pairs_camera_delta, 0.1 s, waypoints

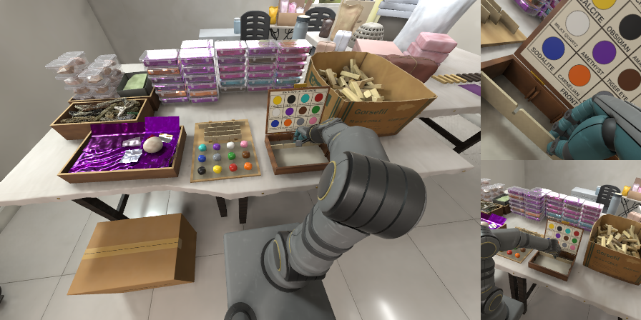R 241 -70 680, -4 54 84, -7 -84 54, 0, tips 12 36 104, 20 44 104, 5 45 104. Base. Camera 525, 0 -63 -78

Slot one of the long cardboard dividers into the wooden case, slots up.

position x=+0 y=+4 z=+4 rotation rx=+0.0 ry=-0.4 rz=+0.1 thumb thumb_x=+5 thumb_y=+36 thumb_z=-24 index index_x=-5 index_y=-20 index_z=-12 middle middle_x=-1 middle_y=-19 middle_z=-12 | base forward=+0 left=+0 turn_left=+0.0
